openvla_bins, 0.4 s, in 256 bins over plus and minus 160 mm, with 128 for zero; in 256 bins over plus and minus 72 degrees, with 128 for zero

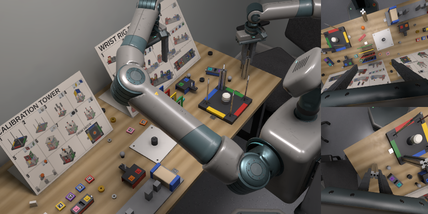R 411 -221 1833, 2 70 71, -97 20 -16, 25. L -35 -159 1507, 3 70 71, -73 50 -46, 128. Base. Camera 1275, -3 -70 -71

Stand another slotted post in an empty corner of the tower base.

94 92 75 128 118 118 2 128 128 128 128 128 128 255 128 128 128
